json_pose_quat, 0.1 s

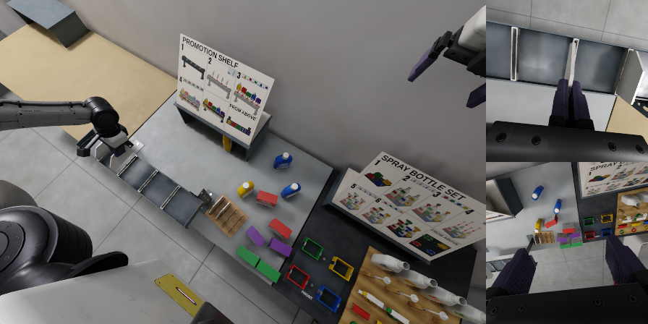R 628 -123 1519, 0 0 -100, 0 -100 0, 94. L 195 574 1142, -34 0 -94, 0 100 0, 3. Base. Head 34 69. Camera 206 32 1798, 30 20 -93, 57 -82 0
{"right": {"position": [0.628, -0.123, 1.519], "rotation": [0.001, -1.000, 0.000, 0.000], "gripper": 0.094}, "left": {"position": [0.195, 0.574, 1.142], "rotation": [0.175, 0.001, -0.985, 0.002], "gripper": 0.003}, "base": [0.000, 0.000, 0.000], "head": [0.601, 1.200]}

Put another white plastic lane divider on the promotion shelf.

{"right": {"position": [0.629, -0.123, 1.519]}, "left": {"position": [0.185, 0.587, 1.109], "rotation": [0.175, 0.004, -0.985, 0.002], "gripper": 0.000}}
